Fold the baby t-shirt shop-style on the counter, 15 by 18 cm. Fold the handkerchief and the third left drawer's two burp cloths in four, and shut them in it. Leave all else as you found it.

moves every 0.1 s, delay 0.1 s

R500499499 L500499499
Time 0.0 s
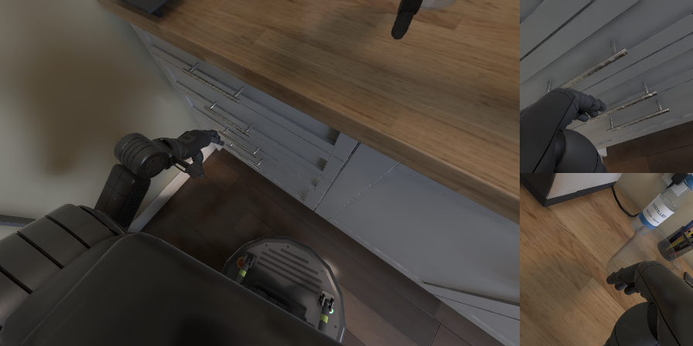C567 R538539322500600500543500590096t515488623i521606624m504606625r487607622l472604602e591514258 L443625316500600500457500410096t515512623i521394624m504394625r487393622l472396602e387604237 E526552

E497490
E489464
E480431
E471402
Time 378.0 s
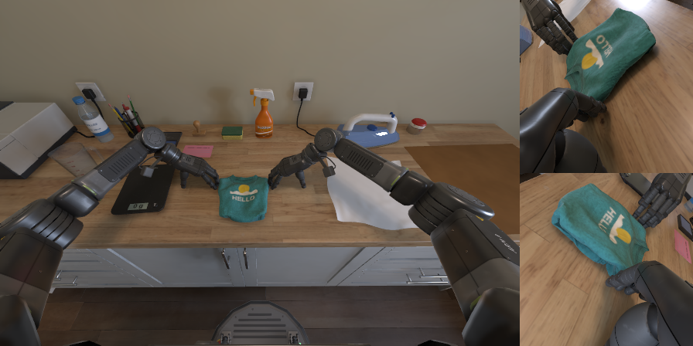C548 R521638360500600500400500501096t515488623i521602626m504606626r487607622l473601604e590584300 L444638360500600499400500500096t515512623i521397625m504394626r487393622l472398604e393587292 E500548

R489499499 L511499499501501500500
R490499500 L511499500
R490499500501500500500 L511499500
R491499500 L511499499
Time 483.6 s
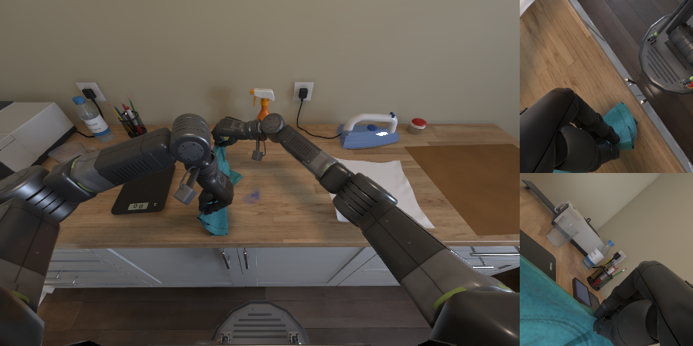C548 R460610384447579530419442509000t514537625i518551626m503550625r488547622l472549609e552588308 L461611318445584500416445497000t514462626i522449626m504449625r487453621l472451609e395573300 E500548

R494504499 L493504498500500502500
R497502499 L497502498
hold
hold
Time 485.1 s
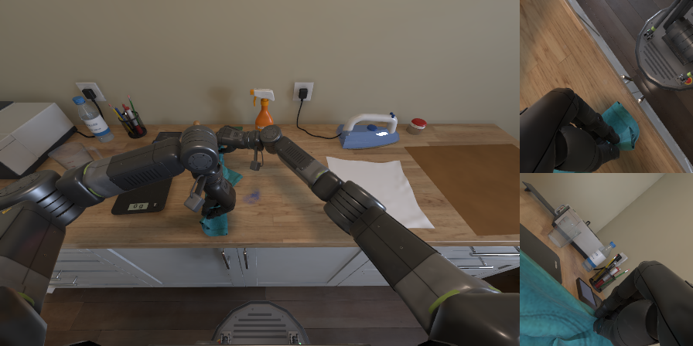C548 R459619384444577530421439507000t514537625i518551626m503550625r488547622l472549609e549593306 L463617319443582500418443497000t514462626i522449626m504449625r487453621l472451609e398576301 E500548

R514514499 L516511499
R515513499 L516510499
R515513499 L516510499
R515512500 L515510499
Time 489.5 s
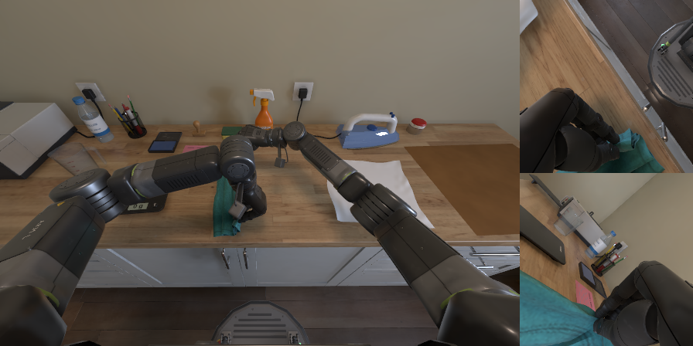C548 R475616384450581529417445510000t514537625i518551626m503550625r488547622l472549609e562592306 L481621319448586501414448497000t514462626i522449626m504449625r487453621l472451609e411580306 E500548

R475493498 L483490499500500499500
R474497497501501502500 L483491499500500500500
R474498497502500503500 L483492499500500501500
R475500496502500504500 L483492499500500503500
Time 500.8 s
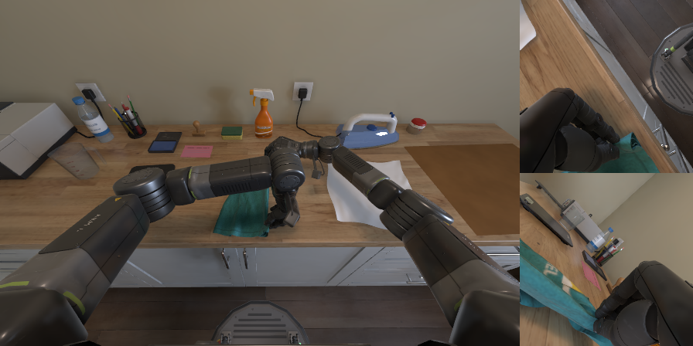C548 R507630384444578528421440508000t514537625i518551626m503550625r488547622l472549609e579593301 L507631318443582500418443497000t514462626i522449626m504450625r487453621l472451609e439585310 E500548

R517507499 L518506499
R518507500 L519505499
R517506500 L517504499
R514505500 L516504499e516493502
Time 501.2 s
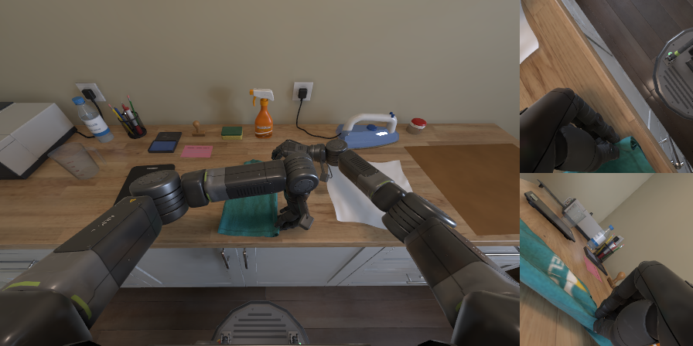C548 R514633384444578528421440508000t514537625i518551626m503550625r488547622l472549609e580594300 L513634318443582500418443497000t514462626i522449626m504450625r487453621l472451609e445585310 E500548

R511503499 L512502499e512489504
R508502499 L508500499e509489504
L504500499500500500500
hold
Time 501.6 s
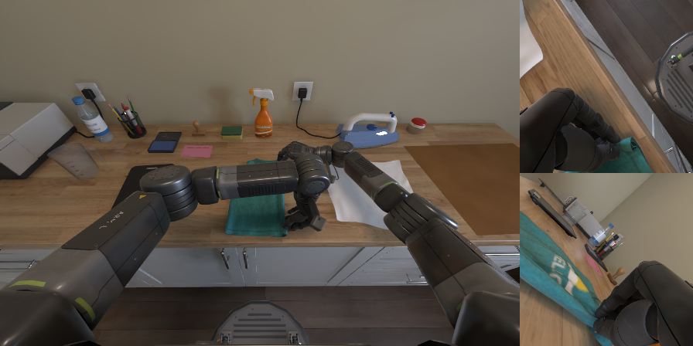C548 R519635385444578528421440508000t514537625i518551626m503550625r488547622l472549609e581594299 L519635318443582500418443497000t514462626i522449626m504450625r487453621l472451609e450581311 E500548

hold
hold
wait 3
R498498499
hold
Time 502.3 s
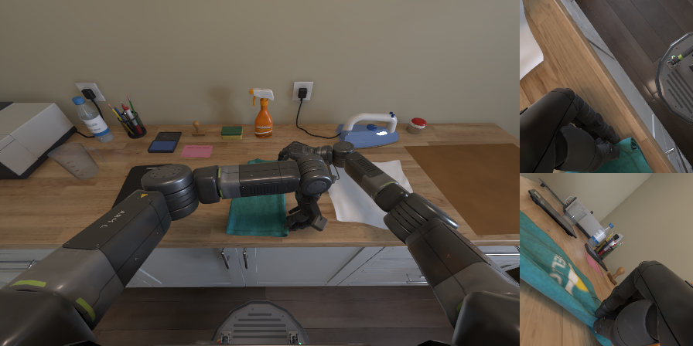C548 R519635385444578528421440508000t514537625i518551626m503550625r488547622l472549609e581594300 L519635319442582500418442497000t514462626i522449626m504450625r487453621l472451609e450582311 E500548

hold
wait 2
R499494499 L498494499500500499500e496495502
R498489499500501499500 L497489499500500497500e492490504
R497483499500501498500 L495483499501500495500e487484507
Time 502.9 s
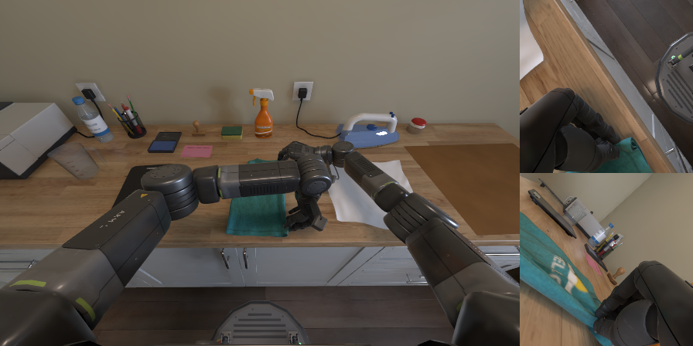C548 R519634385444578528421440508000t514537625i518551626m503550625r488547622l472549609e581594300 L519635318443582500418443497000t514462626i522449626m504450625r487453621l472451609e450581311 E500548

R495479499500501496500e513488501 L494478499501500494500e484485506
R495475499500501496500e513484503 L493474499500500493500
R494472498499501496500 L492472498500500492500
R493472499499501496500 L491471498500500491500
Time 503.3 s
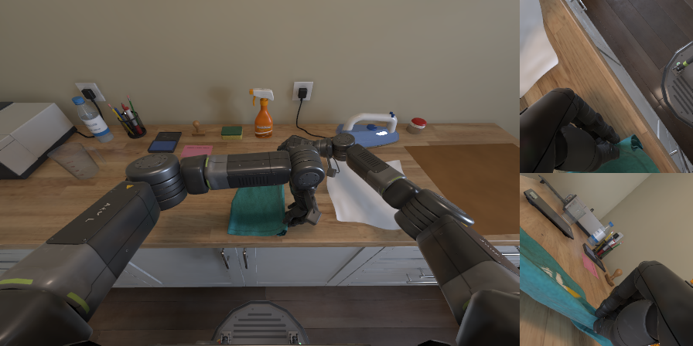C548 R517626385448581528418444510000t514537625i518551626m503550625r488547622l472549609e587588300 L518626319451587500413451497000t514462626i522449626m504449625r487453621l472451609e442575314 E500548

R492472499499501496500 L490471498500500491500
R491472499499500496500 L489471499500500490500
R491473499499500496500 L489472499500500490500
R490472499499501496500 L489472499500500490500
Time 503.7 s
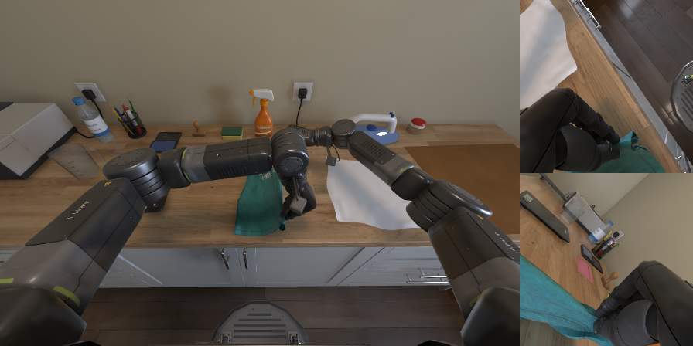C548 R515615385453584527415449511000t514537625i518551626m503550625r488547622l472549609e589581302 L514615318463593501407463497000t514462626i522449626m504449625r487453621l472451609e432573314 E500548

R490472499499501496500 L489472499500500490500
R491472499499500497500e500479508 L489472499499500491500
R491473499499500497500 L490472499499500492500
R492472499499500497500 L491471499500500493500
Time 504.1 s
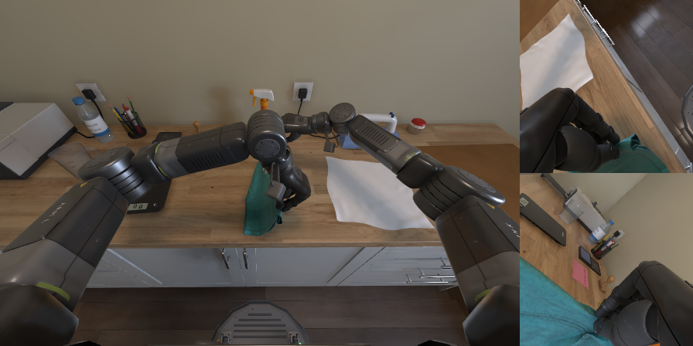C548 R512605385457587526413453513000t514537625i518551626m503550625r488547622l472549609e590573304 L511604318476597500403476497000t514462626i522449626m504449625r487453621l472451609e424572313 E500548

R493472499 L492471498500500494500
R493471499499500498500 L491471498500499493500
R491473499 L489474498500500493500
R486479499500500498500 L484482499500500495500
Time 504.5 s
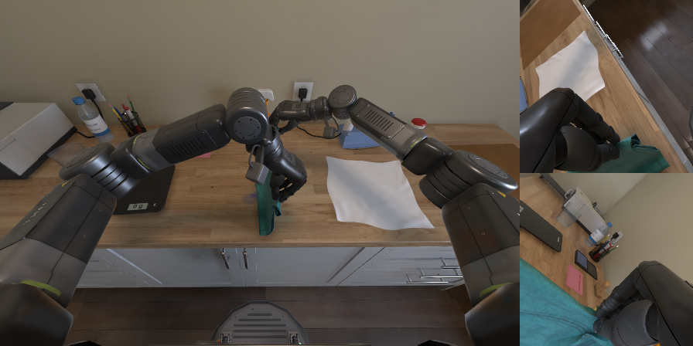C548 R509594385460588525411456514000t514537625i518551626m503550625r488547622l472549609e589567307 L508593318485599501401485497000t514462626i522449626m504449625r487453621l472451609e418569312 E500548

R480488498 L480493499500500499500
R477498498501500501500e489498506 L477503499499500503500
R475506499502500503500 L477509499500500507500
R477512499502500503500 L479513499500500509500
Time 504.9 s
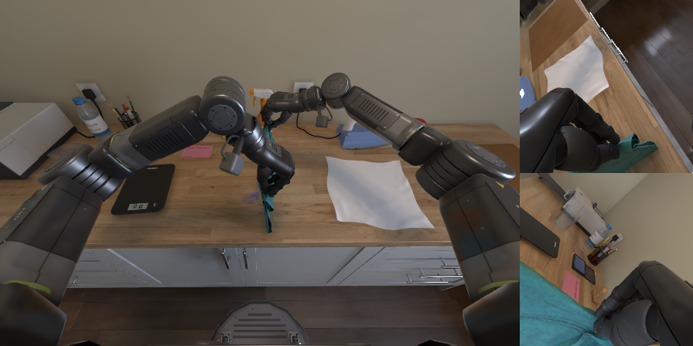C548 R501591384460588525411456513000t514537625i518551626m503550625r488547622l472549609e586565309 L501591318486599500401486497000t514462626i522449626m504449625r487453621l472451609e412569310 E500548

R479515499501500504500 L481515499500500510500
R481517499501500504500 L482517499500500511500
R481519499501499504500 L483518499500500511500
R481519499501499503500 L484518498500500511500
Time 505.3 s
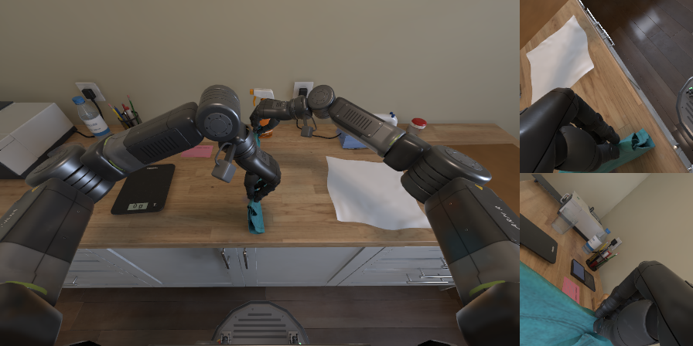C548 R493597385456586527413452512000t514537625i518551626m503550625r488547622l472549609e580572310 L492597319472596500404472497000t514462626i522449626m504449625r487453621l472451609e410569309 E500548

R481519499501499503500 L484519498500500510500
R482518499501500504500 L483519499500500510500
R481517498501500504500 L482519499500500510500e495499498
R482516498502500504500 L483517499500500510500
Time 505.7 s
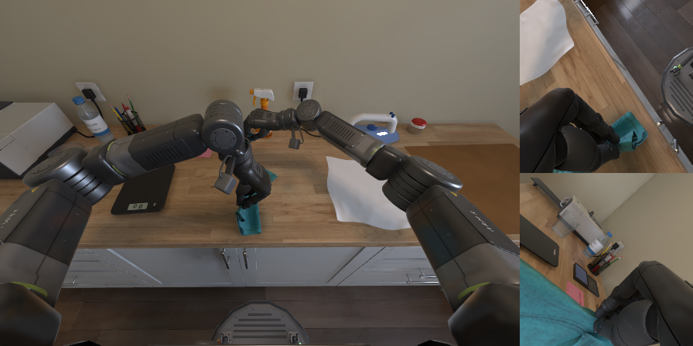C548 R485605385451583527416447511000t514537625i518551626m503550625r488547622l472549609e574579309 L485605319458591500409458497000t514462626i522449626m504449625r487453621l472451609e409569309 E500548

R484514498502500504500 L485515499500500509500
R488512498 L488512498500500507500
R491507498501500502500 L491509498500500505500
R495503499
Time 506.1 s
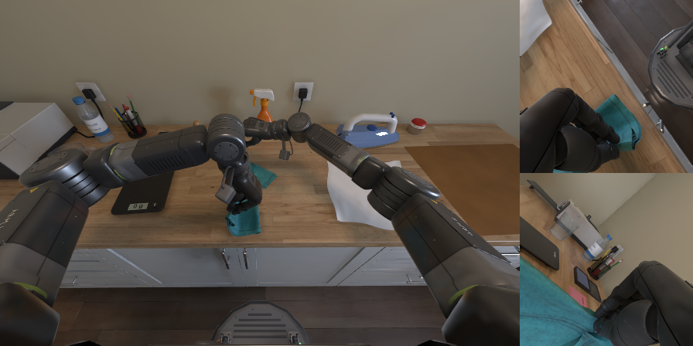C548 R479611384448581528418444510000t514537625i518551626m503550625r488547622l472549609e569584309 L479611318448586500415448497000t514462626i522449626m504449625r487453621l472451609e408570308 E500548

L499501499
hold
hold
hold
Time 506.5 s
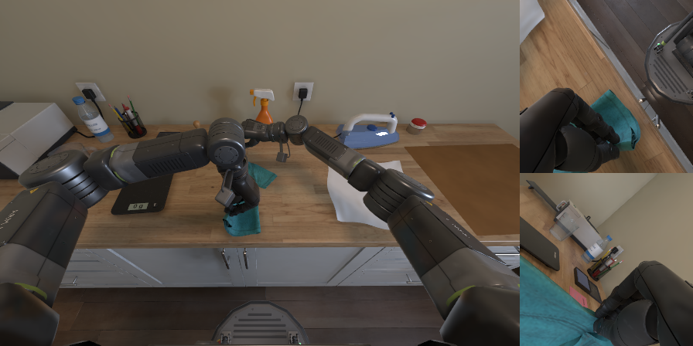C548 R478612384447580528418443509000t514537625i518551626m503550625r488547622l472549609e569584309 L478612319447585500415447497000t514462626i522449626m504450625r487453621l472451609e408570308 E500548

hold
hold
R502498499
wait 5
R503500499e501499500 L503500499501500501500
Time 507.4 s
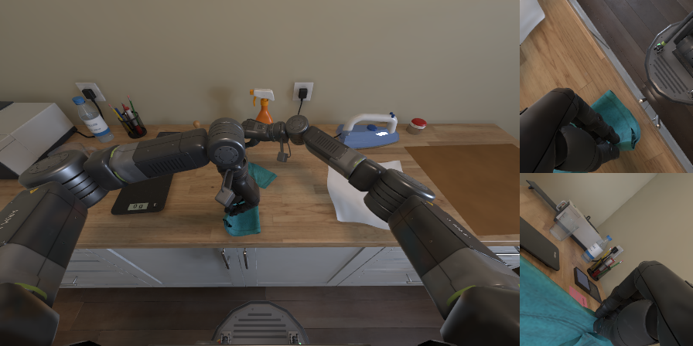C548 R479611384447580528418443509000t514537625i518551626m503550625r488547622l472549609e569584309 L478612319447585500415447497000t514462626i522449626m504449625r487453621l472451609e408570308 E500548

R506502499500499501500e503500498 L507502499501500502500
R511504499501499502500 L511504499500500503500
R514505499501499503500 L513505499500499503500
R517507499500500503500 L516506499500499503500
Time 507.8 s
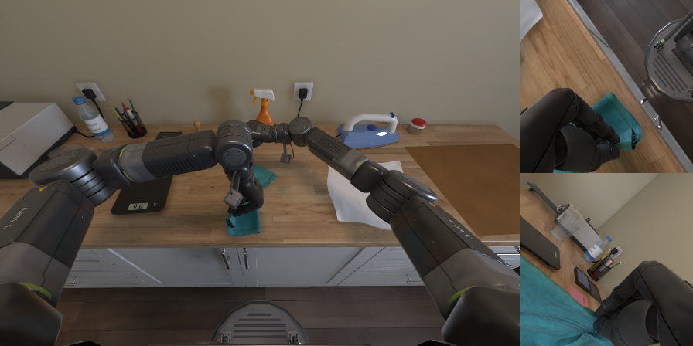C548 R482613384445579528420441508000t514537625i518551626m503550625r488547622l472549609e571586307 L482614319444583500417445497000t514462626i522449626m504450625r487453621l472451609e413570310 E500548

R517507499500500502500 L516508499
R517510498500499501500 L516510498500500502500
R517509499 L515511499
R516510499 L515511499
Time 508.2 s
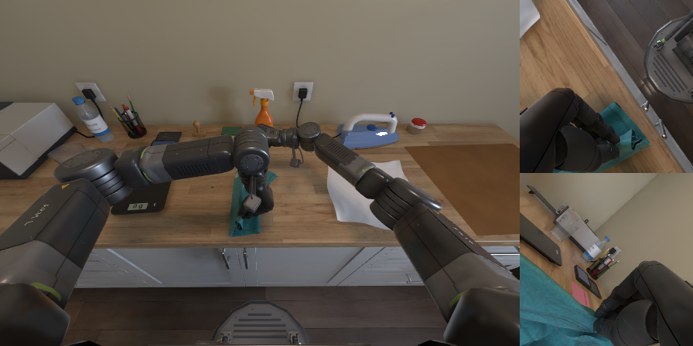C548 R489617384443577528421439508000t514537625i518551626m503550625r488547622l472549609e574589305 L488618319442582500419442496000t514462626i522449626m504450625r487453621l472451609e420572312 E500548

R515510499 L514511499
R515511499 L514511498
R515511499 L514511499
R515511499 L514511499
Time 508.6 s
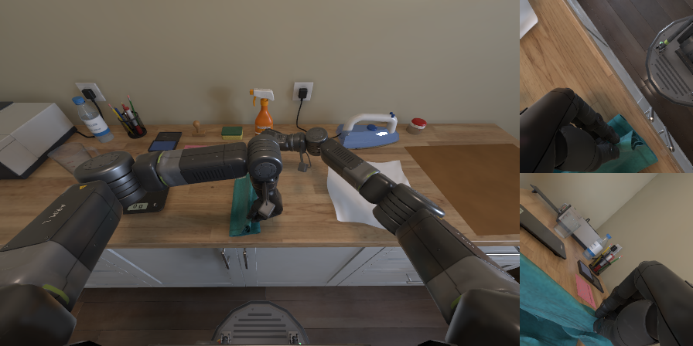C548 R495622384443577528421439508000t514537625i518551626m503550625r488547622l472549609e575591303 L494623319442582500419442496000t514462626i522449626m504450625r487453621l472451609e425575312 E500548

R515511499 L514511499
R515511499 L514511499
R514511499 L514511499
R514511499e503501498 L515511499
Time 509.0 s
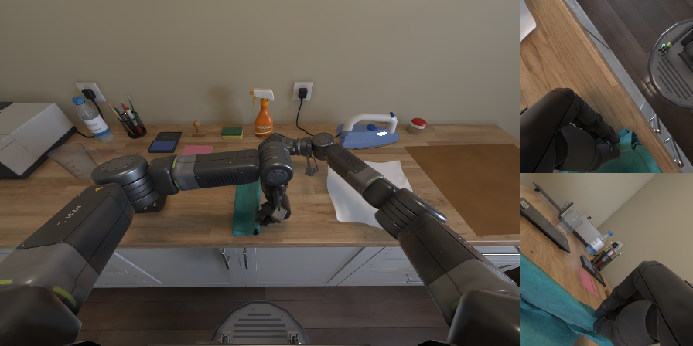C548 R501627384443577528421439508000t514537625i518551626m503550625r488547622l472549609e577593302 L500628319442581500419442496000t514462626i522449626m504450625r487453621l472451609e431577313 E500548

R515510499 L515510499
R516510500 L515509499
R516510500 L516508500
R516510500 L517508499
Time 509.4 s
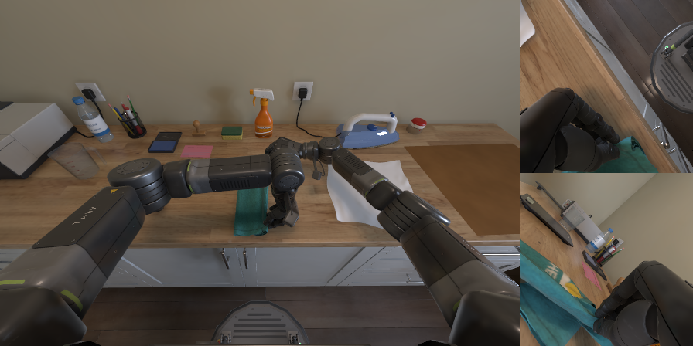C548 R508631385443577528421439508000t514537625i518551626m503550625r488547622l472549609e578594301 L506632319442581500419442496000t514462626i522449626m504450625r487453621l472451609e437579313 E500548

R516508499 L516507499
R515506499 L515506499
R513505499 L513505499
R510504500 L510504499
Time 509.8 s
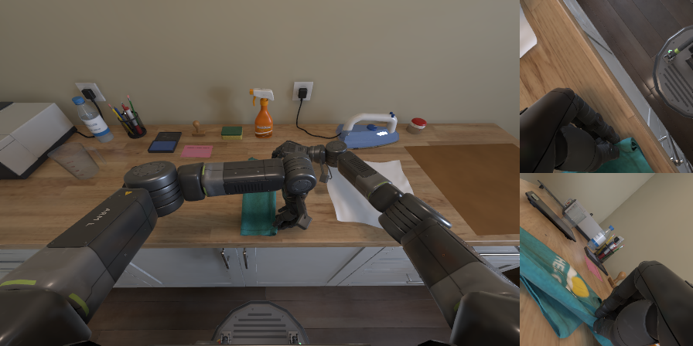C548 R514635385443577528421439508000t514537625i518551626m503550625r488547622l472549609e578595300 L512635319442581500419442496000t514462626i522449626m504450625r487453621l472451609e444581312 E500548

R507502499 L507502499
R503500499
L501499499
hold
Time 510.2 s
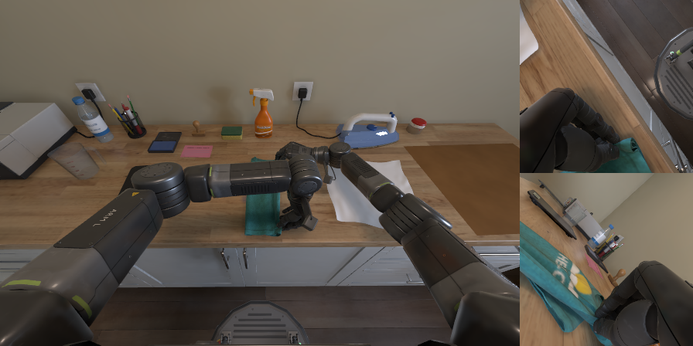C548 R516636385443577528421439508000t514537625i518551626m503550625r488547622l472549609e578595300 L515636319442582500419442496000t514462626i522449626m504450625r487453621l472451609e446581312 E500548

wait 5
R498499499
hold
hold
R499498499
hold
R500497499 L500498498
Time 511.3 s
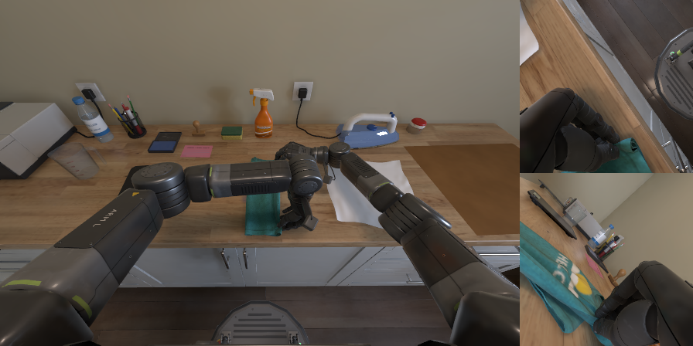C548 R516636385443577528421439508000t514537625i518551626m503550625r488547622l472549609e578595300 L515635319442582500418442496000t514462626i522449626m504450625r487453621l472451609e446581312 E500548

R501495498 L500496498
R502491498 L502494498500500499500
R504489498500501500500 L504493498
R507490499 L506494498
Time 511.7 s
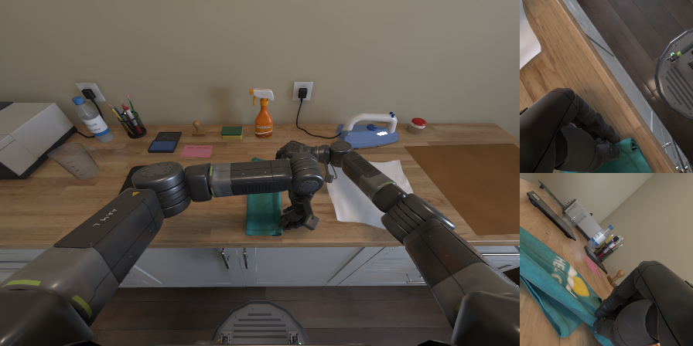C548 R517633384443577528421439508000t514537625i518551626m503550625r488547622l472549609e581594299 L516634319443582500418443496000t514462626i522449626m504450625r487453621l472451609e447580312 E500548

R509495499 L507496498
R509500499 L508500499
R509505499 L507503499
R507507499 L505505499
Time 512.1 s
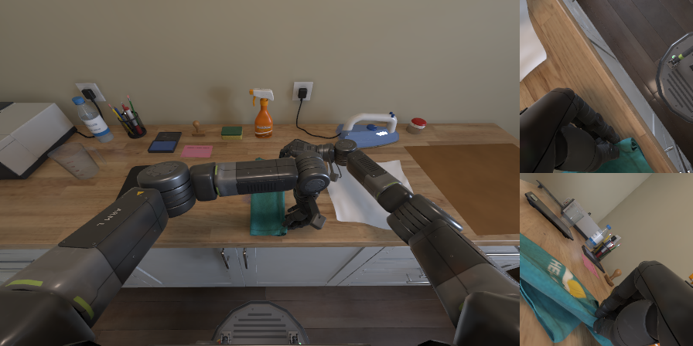C548 R521633385443577528421439508000t514537625i518551626m503550625r488547622l472549609e582594299 L519634319443582500418443496000t514462626i522449626m504450625r487453621l472451609e450580312 E500548

R504506499 L504505499
R502504499 L502503499
L501501498
hold
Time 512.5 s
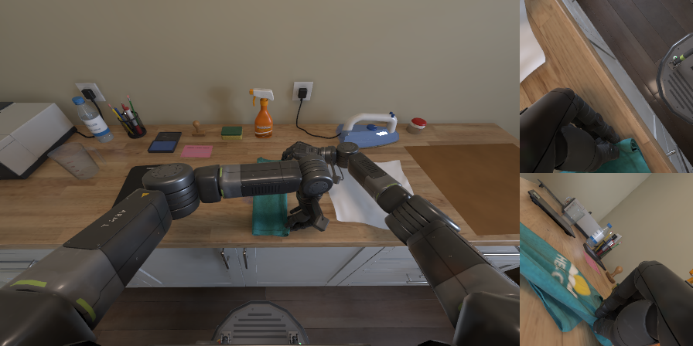C548 R522635384443577528421439508000t514537625i518551626m503550625r488547622l472549609e581594299 L520636319443582500418443496000t514462626i522449626m504450625r487453621l472451609e451581311 E500548

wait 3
Rt503522491i501486494m501496497r500502500l500501500 Lt503476490i498512495m500503498r500498500l500498501
Rt502509496i502498498m501504499r499509500l499507501 Lt502490495i499501498m500495499r500491501l499491501
Rt501494499i502511500m501514500r500516500l499517501 Lt501506498i499487501m500486500r500486501l499485501
Rt501488500i502516500m500515500r500518500l500518500 Lt502512499i500485499m500485501r500485500l501482500
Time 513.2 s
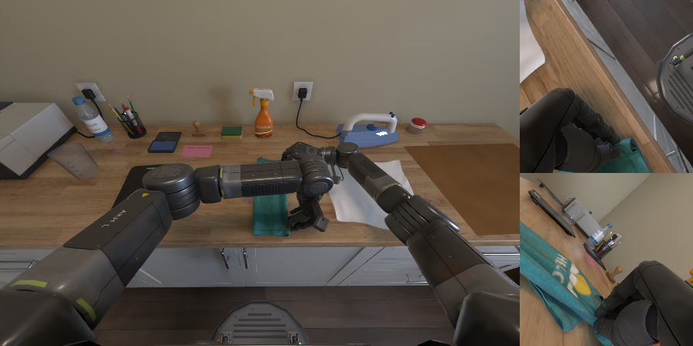C548 R522635384443577528421439508000t515538624i520553626m504553625r487552622l471553610e581594299 L521636319443582500418443496000t513461625i521447626m504446624r487447622l471446610e451581311 E500548

Rt500486500i501516499m500513500r501512500l501513499 Lt502516500i500485499m500488501r501491499l503492499
Rt500492500i501508499m500506500r500506500 Lt500509500i500493499r500492500l501493499
Ri500502500 Lt500503500i500498500m500498500
Lr500497500
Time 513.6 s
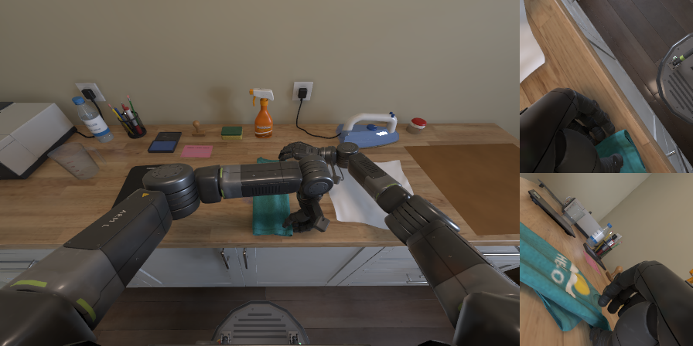C548 R522635385443577528421439508027t515526624i521568625m504568625r488567622l472569609e581594299 L521636319443582500418443496027t515474624i521432625m504432625r488434622l473432609e451581311 E500548

Lm500501500l500499500
Rt500501500i500499500
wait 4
R501498499 L500499499
R504498499 L503498499500501500500
R509496499e505495501 L508496499
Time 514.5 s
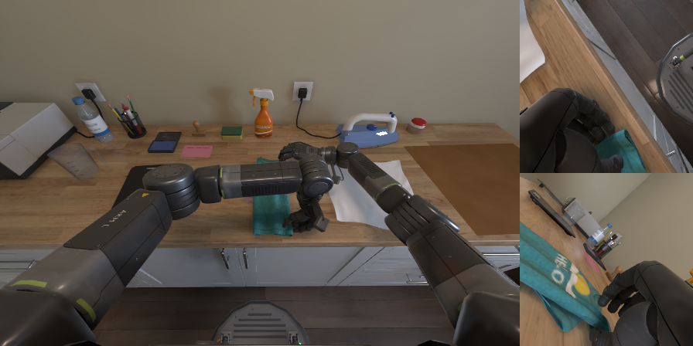C548 R523635385443577528421439508026t515526624i521567625m504568625r487567622l472570609e581594299 L521636319443582500418443496026t515474624i521433625m504433625r488432622l472430609e452581311 E500548

R513494499e507493501 L512494500
R515491499500500498500 L514492500500500498500
R514487498499500496500 L514489500500500496500
R512484497498500494500 L512486499500500494500e503490503
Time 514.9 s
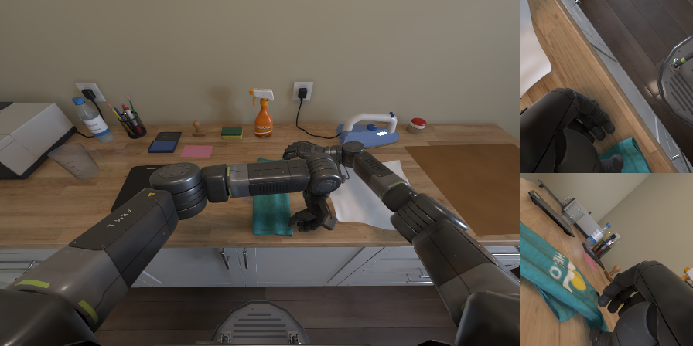C548 R528633384444578528420440508026t515526624i521567625m504568625r487567622l472570609e586592298 L526634319444583500417444497026t515474624i521433625m504433625r488432622l472430609e456580311 E500548

R508483497498501493500 L509483499501500493500e498484506
R504484497498501492500 L505483500501500493500e493484506
R501484497497500492500 L501484500500500492500e490490505
R500486497497500493500 L499486500500500492500
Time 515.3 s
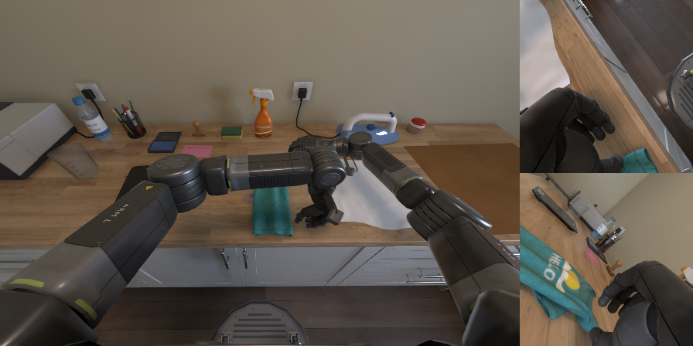C548 R532628384453584526415449511026t515526624i521567625m504568625r487567622l472570609e591586298 L530628319452587501413452497026t515474624i521433625m504433625r488432622l472430609e454574313 E500548

R499487498497500493500 L498487500500500492500e487496503
R498488497497500493500 L499487499500500493500e488493503
R499489497497501493500 L498489500500500494500e489490504
R499492497498501494500 L499492499500500494500e491494503
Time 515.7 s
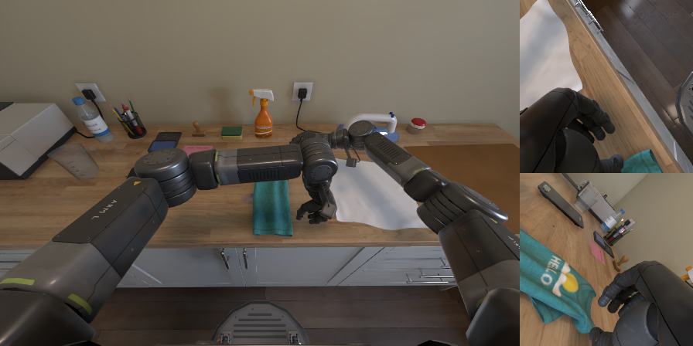C548 R532623383461590522410458513026t515526624i521567625m504568625r487567622l472570609e594581299 L530623319461592501408461497026t515474624i521433625m504433625r488432622l472430609e449572314 E500548

R499493498498500496500 L499494499500500495500
R498494498 L499495499
hold
R499499499500500499500
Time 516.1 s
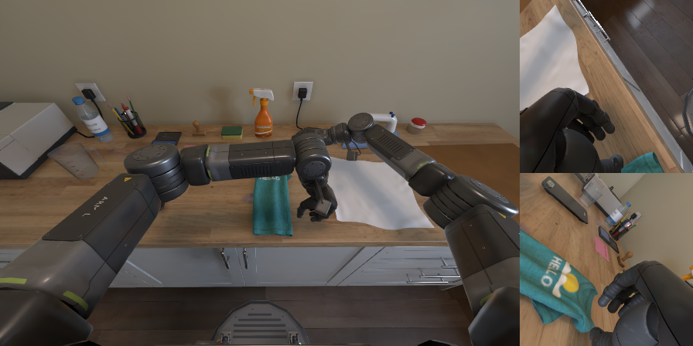C548 R532621382466592520408463514026t515526624i521567625m504568625r487567622l472570609e595579300 L530621319466594501406466497026t515474624i521433625m504433625r488432622l472430609e446571315 E500548

R499499499
hold
R499498498t500496500i500503500m500503500r500504500l501504500 L498499499t500503500i500497500m500496500r500497500l500496500
R500497497499501499500t500495500i500505500m500505500r500505500l501505500 L492497500500498498500t500505500i500495500m500495500r500495500l500495500
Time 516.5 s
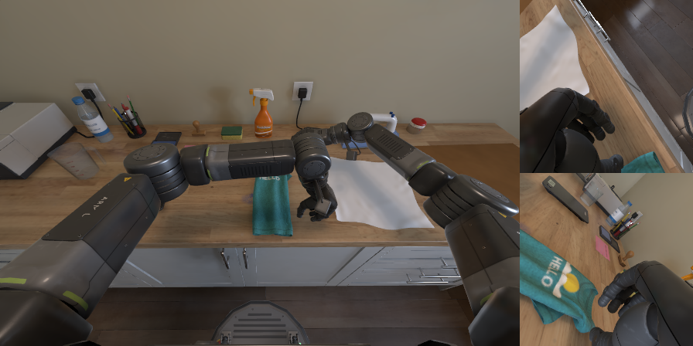C548 R532621382466592520408463514026t515526624i521567625m504568625r487568622l472570609e595579300 L530621319466594501406466497027t515474624i521432625m504433625r488432622l472430609e446571315 E500548

R501496494498503498500 L485494502500496496500
R502495491496505497500l500502500 L476491504500494494500
R503494489495507496500 L470489505500492493500
R503493486493509495500 L465489506500490491500
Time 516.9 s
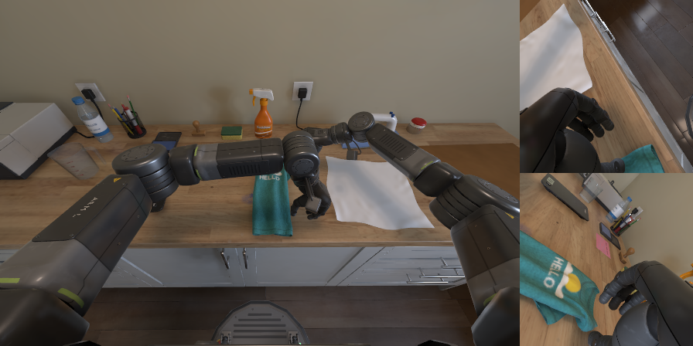C548 R533620380470594518408467520036t515522624i521572625m504572625r487572622l473575609e598577298 L524619321472596499405472491036t515479624i521428625m504428625r488427622l472425609e435572314 E500548

R504493484493510494500 L462490507501489490500
R503493483493510494500 L461492508501488491500
R502495482492510494500 L461495508501488492500
R500496481493510495500e513484493 L463497509501487494500
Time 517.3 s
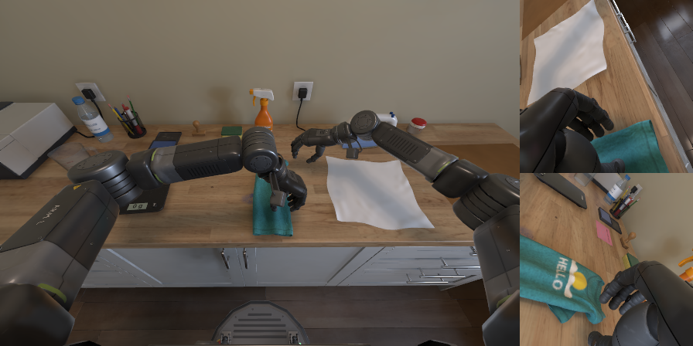C548 R535618374480597512409477535036t515522624i521572625m504573625r487572622l473575609e605571294 L510616324485599497404484476036t515479624i521428625m504428625r488427622l472425609e415574310 E500548

R499498480494511495500e512483494 L464499509502486496500
R499498478496512495500 L466499509502485497500
R499499477496512495500 L466500509502485497500
R498498476496513496500 L466500510502485497500
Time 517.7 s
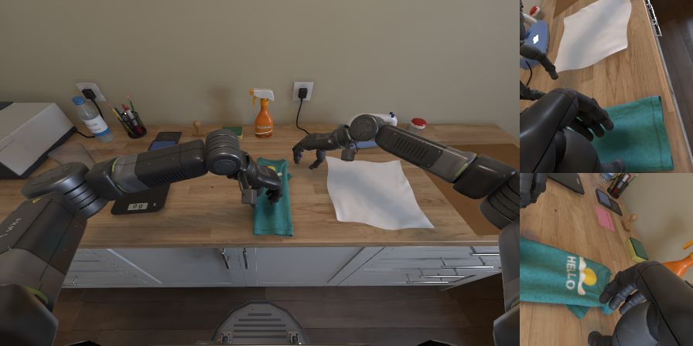C548 R536618366488599507415486551036t515522624i521572625m504573625r487572622l473575609e611565291 L496615328492600497410491457036t515479624i521428625m504428625r488427622l472425609e401576303 E500548

R497498476496513496500 L466500510502485497500
R497498475497513496500 L468500510501485497500e474497482
R497499474497513496500 L469501511501485497500
R497499475497512497500 L471501511502486498500
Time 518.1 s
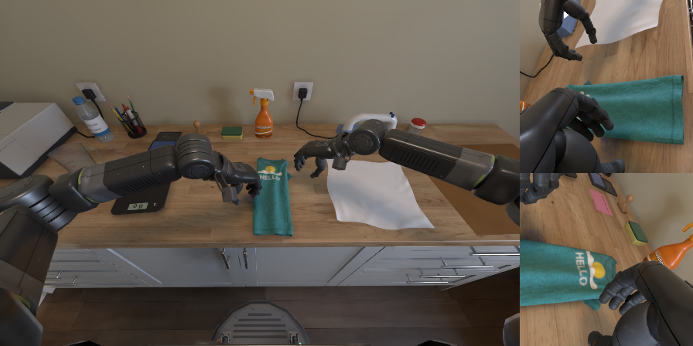C548 R536618357495600504425494565036t515522624i521572625m504573625r487572622l473575609e615561288 L484616333497600497421496439036t515479624i521428625m504428625r488427622l472425609e390575295 E500548

R497499478497511497500 L475501509502488498500
R498499482498509497500 L481501507501490498500
R498499486498506498500 L486501505501493499500
R499499492499503499500 L492500502
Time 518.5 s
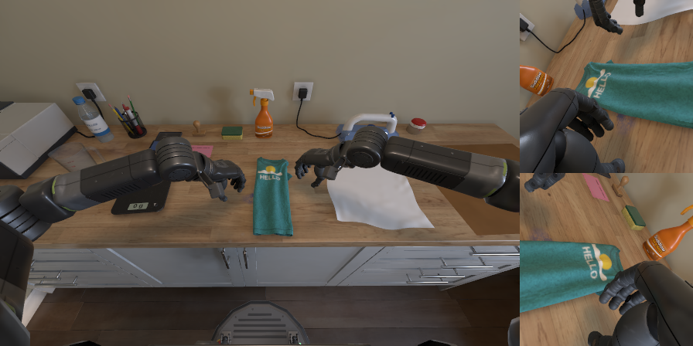C548 R535618349499600501435499576036t515522624i521572625m504573625r487572622l473575609e616561286 L475617337500600499431499427036t515479624i521428625m504428625r488427622l472425609e384575290 E500548

L498499500500499500500
hold
L500499499
hold
